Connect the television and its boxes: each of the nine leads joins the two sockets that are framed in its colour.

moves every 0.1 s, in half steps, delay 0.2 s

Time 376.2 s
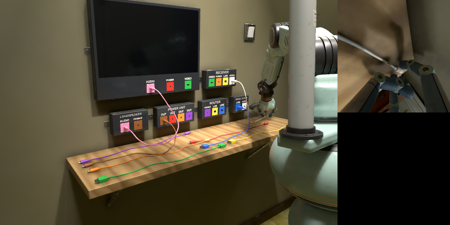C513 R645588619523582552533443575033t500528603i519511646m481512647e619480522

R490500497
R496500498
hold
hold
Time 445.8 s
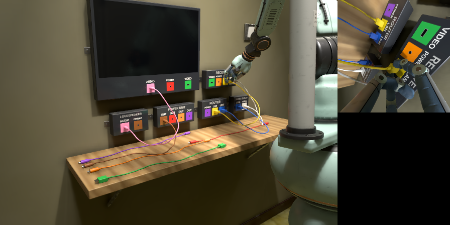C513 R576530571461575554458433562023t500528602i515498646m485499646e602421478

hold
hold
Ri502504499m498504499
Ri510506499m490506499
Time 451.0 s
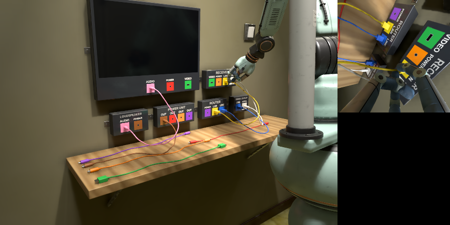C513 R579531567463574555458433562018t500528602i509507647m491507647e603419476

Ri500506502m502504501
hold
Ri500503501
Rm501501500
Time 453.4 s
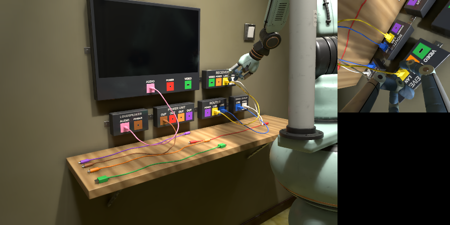C513 R578529554457575549450434557033t500528602i520511646m480511646e604415467

R443530453496464498500
R443540453496464498500
R447548451498464498500
R453556450500464498500
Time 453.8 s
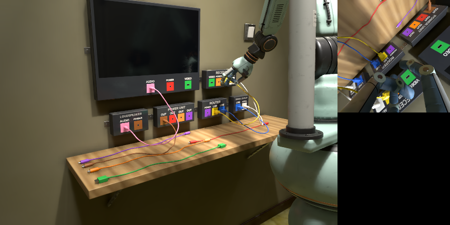C513 R565534542447577535435437542033t500528602i520511646m480511646e601416468

R457560454500464498500
R457562456498464498500
R462556462498466498500
R462552464500464498500
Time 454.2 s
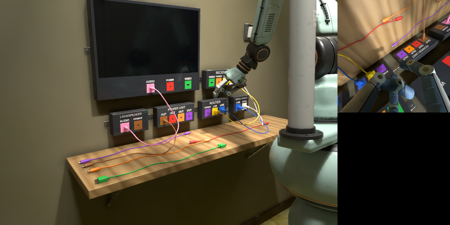C513 R554546530441579518425438523033t500528602i520511646m480511646e597421477

R461550468500464498500
R461546472500464498500
R461542476500466498500
R459544476500464498500
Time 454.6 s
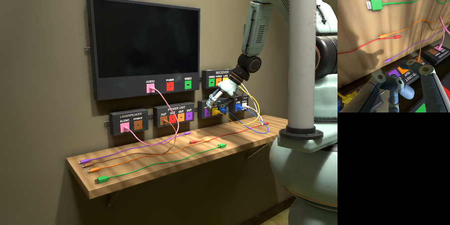C513 R545558522440580502420440502033t500528602i520511646m480511646e591429487

R460546478500464498500
R458556478502464498500
R462562482502468498500
R475560488502478498500
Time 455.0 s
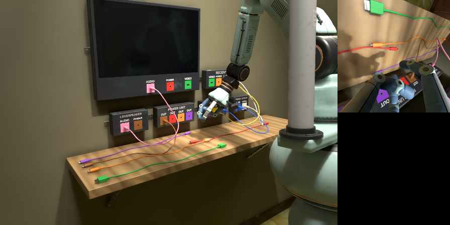C513 R537568516443581485422441480033t500528602i520511646m480511646e583437494

R485550493500488498500
R494528497500496500500
hold
hold
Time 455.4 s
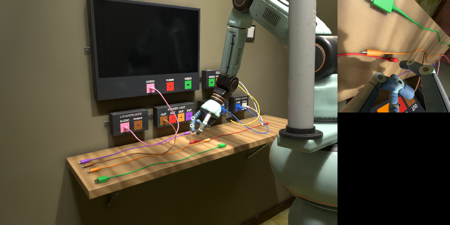C513 R531580513448582476425443466033t500528602i520511646m480511646e575448501

R500500500500500500500
hold
R498502500
R494506501
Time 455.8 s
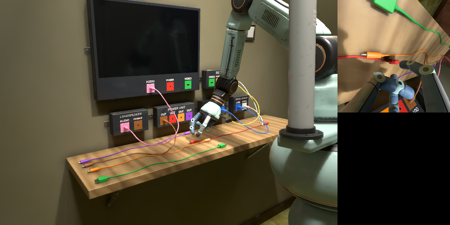C513 R531582513448582476426442466033t500528602i520511646m480511646e575449501

R492508499
R492508497
R492508497
R492508499
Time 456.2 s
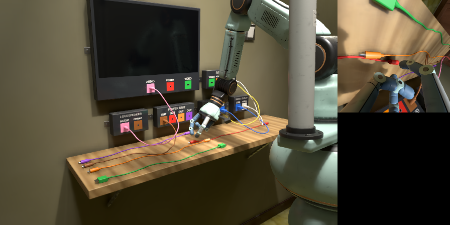C513 R529583513448582476426442466033t500528602i520511646m480511646e574450501

R492508499
R492508499
R492508499
R494508499
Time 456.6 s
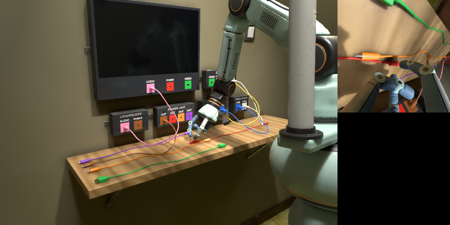C513 R528584513448582476426442466033t500528602i520511646m480511646e572452502

R498510498
R500510500
R500510500
R500510500
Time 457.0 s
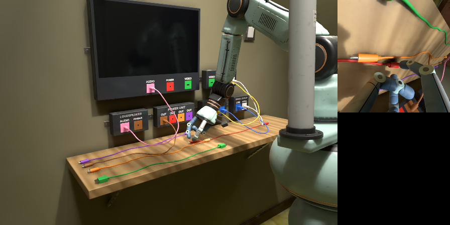C513 R526586512448582476426442466033t500528602i520511646m480511646e571453502

R500510500
R500510500
R500512500
R500512500
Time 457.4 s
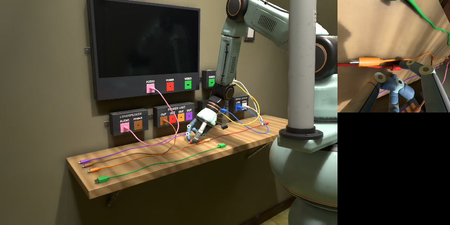C513 R526589512448582476426442466033t500528602i520511646m480511646e571455503

R500500500i500500501m500499501
Ri500498501m500497501
Rm500496501
R500500498
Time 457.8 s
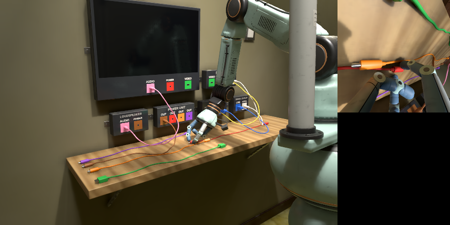C513 R527590512448582476426442466034t500528602i520513646m480513646e571456504

Rm499497500
hold
Rm499498499
Rm500498498
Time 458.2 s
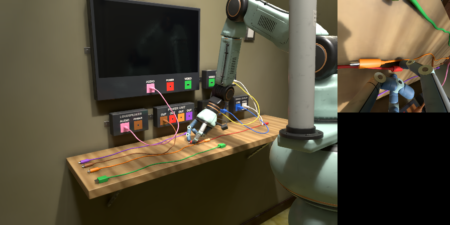C513 R526589512448582476426442466033t500528602i520511647m480511647e571456504

R502500500
R504500496i500501499m500499498
R503500494m500501500
R508500499m500502501
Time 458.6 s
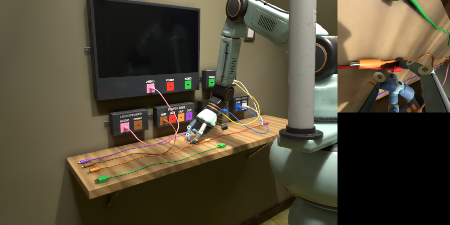C513 R526589512448582476426442466033t500528602i520511647m480510646e571456504

R515500505
R517498508m500501501
R515498509i500500501
R508498503
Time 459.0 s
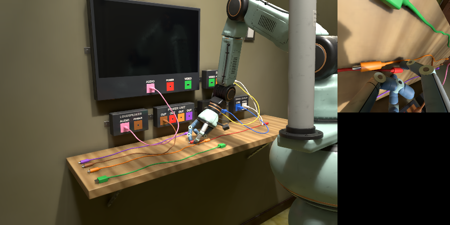C513 R528589512448582476426442466033t500528602i520512646m480511646e572455504

hold
R500500500
hold
hold
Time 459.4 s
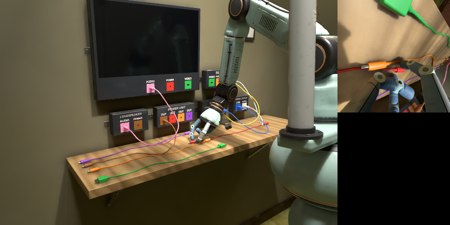C513 R530589513448582476426442466034t500528602i520512647m480511646e573455504

R502500500
R504500500
hold
hold
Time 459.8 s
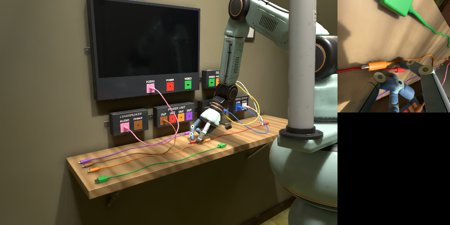C513 R531589513448582476426442466034t500528602i520512647m480511646e573455504

Rm502499500
Ri485491496m516491496
Ri481488491m519490492
Ri481489491m519489491
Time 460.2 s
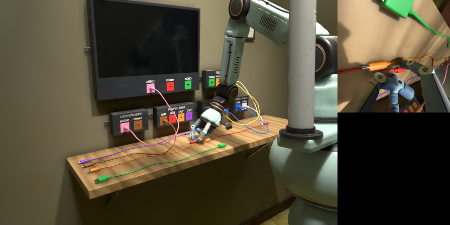C513 R531589513448582476426442466033t500528602i520512647m480511646e573455505

Ri481490488m519490488
Ri479491486m520491487
Ri482494488m517494489
Ri483496489m517496489
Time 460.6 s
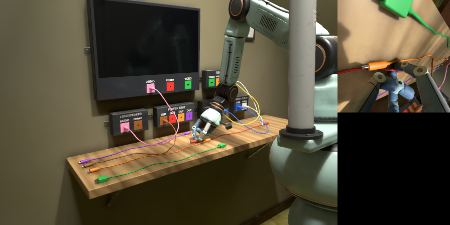C513 R531589513448582476426442466014t500528602i509502643m492502643e573455504

Ri484497490m516497490
hold
hold
R500476498
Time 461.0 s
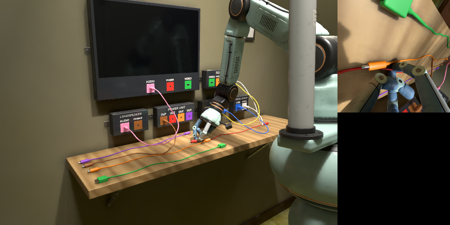C513 R531589513448582476426442466014t500528602i508500642m492500642e574455504

R497446494
R496418484500498500500
R495406474500496500500
R496410456500494500500
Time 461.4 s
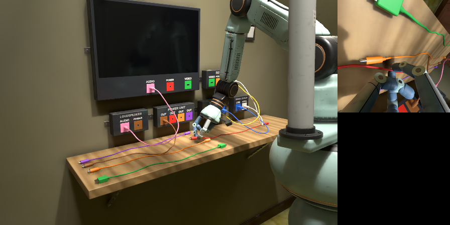C513 R531583512448582476426442466014t500528602i508499642m492499642e575450502

R492418440500490500500
R488434425500488500500
R481450413498488500500
R473466406498490500500
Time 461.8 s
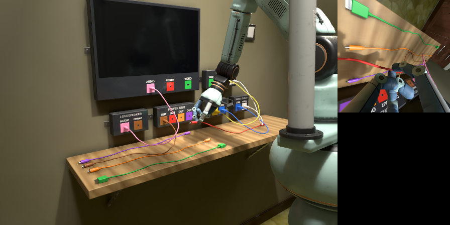C513 R530563503449582474427443462014t500528602i508499642m492499642e578433487

R463480407498492500500
R451488410498492500500
R443494415500494500500
R434500418500496500500
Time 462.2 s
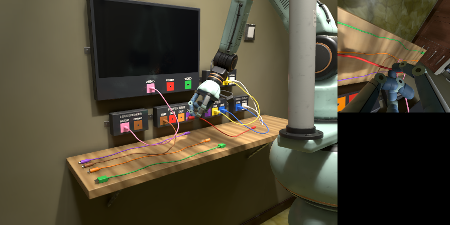C513 R524555483451582470430443457014t500528602i508499642m492499642e576425474

R428504423
R425508429
R421510435
R417512436498498500500
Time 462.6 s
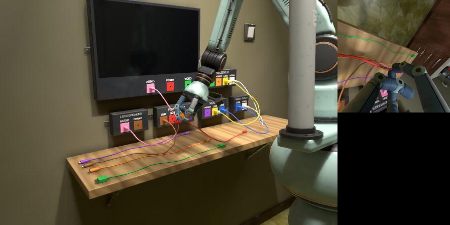C513 R510555465453582469431443455014t500528602i508499642m492499642e568424465

R416514440
R412516442
R412518446500500502500
R411520451500498502500
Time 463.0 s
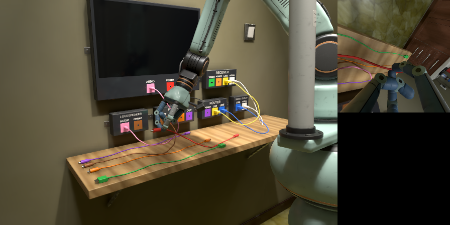C513 R492558451453582468431443454014t500528602i508499642m492499642e557429458

R409524453
R410530461500498502500
R408534467500496502500
R407542473500496502500
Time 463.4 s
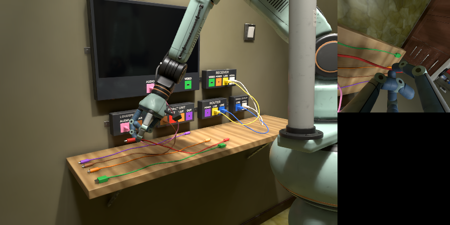C513 R472562439453582468432443454014t500528602i508499642m492499642e545437452

R412552481500496500500
R419566490500496500500
R430574501500496502500
R454566507
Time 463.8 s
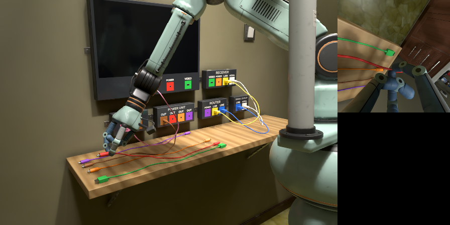C513 R452571432455582466434443451014t500528602i508499642m492499642e532451448

R477554510
R491528509500500502500
R496510504
hold
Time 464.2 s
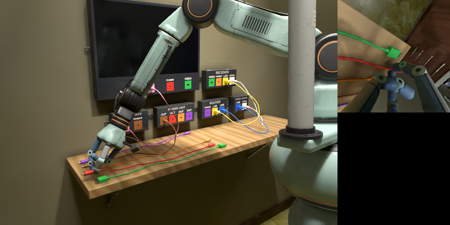C513 R442585433455582465435443450014t500528602i508499642m492499642e524467449

R500500502
hold
hold
R500502500
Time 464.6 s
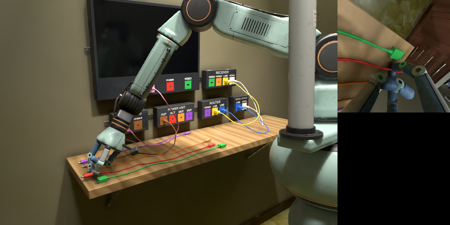C513 R441587433455582465435443450014t500528602i508499642m492499642e523468449

R500506500
R500510500
R500510500
R500510500
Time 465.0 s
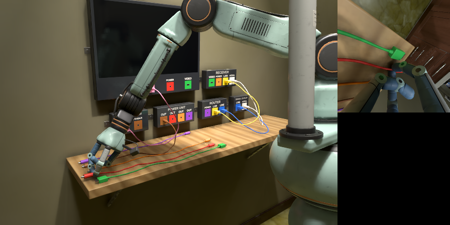C513 R441587433455582465435443450014t500528602i508499642m492499642e523468449

R500510500
R500500500
hold
hold
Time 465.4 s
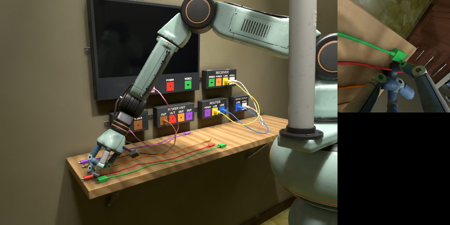C513 R441588433454582465435442450014t500528602i508499642m492500642e523469449

hold
hold
hold
R500498500
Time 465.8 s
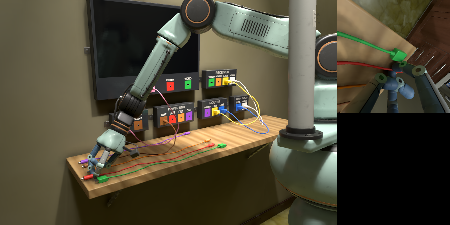C513 R441588433454582465435443450014t500528602i508499642m492499642e523469449

R500496500
hold
hold
hold
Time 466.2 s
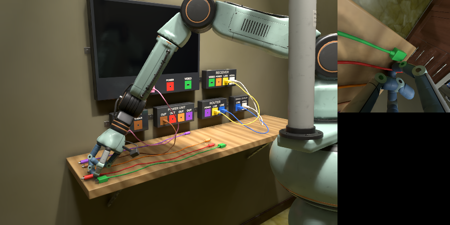C513 R441588433454582465435443450014t500528602i508499642m492499642e523469449

Ri511506500m489506500
Ri510506499m490506499
Ri510506499m490506499
Ri510507502m490507502
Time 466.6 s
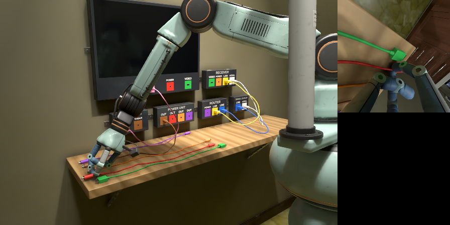C513 R441588433454582465435443450015t500528602i509500641m491500641e523469449

Ri503505504m497505504
Ri499503505m501503505
hold
Ri497500502m503500502
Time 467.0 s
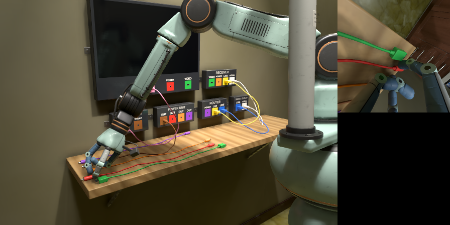C513 R441588433454582465435443450032t500528602i521508642m479508642e523469449

Ri498500501
hold
Rm501500500
hold
